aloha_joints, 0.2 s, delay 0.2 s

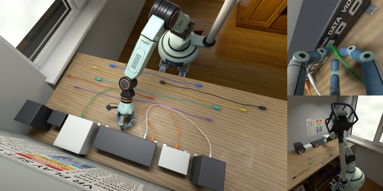R joints 20 27 95 88 20 79, 665 -159 829, 73 5 -68, -68 -5 -74, 21, tips 0 -18 147, 16 9 146, -16 9 146. Torso joints 97. Base. Camera 795 49 1649, -38 -18 -91, -31 95 -6
[0.341, 0.464, 1.657, 1.540, 0.348, 1.377, 0.15, 0.000, -0.018, 0.147, 0.016, 0.009, 0.146, -0.016, 0.009, 0.146, 0.097, 0.000, 0.000, 0.000]

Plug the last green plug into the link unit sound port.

[0.352, 0.474, 1.863, 2.449, 0.588, 0.498, 0.15, 0.000, -0.017, 0.146, 0.016, 0.010, 0.146, -0.016, 0.010, 0.146, 0.097, 0.000, 0.000, 0.000]
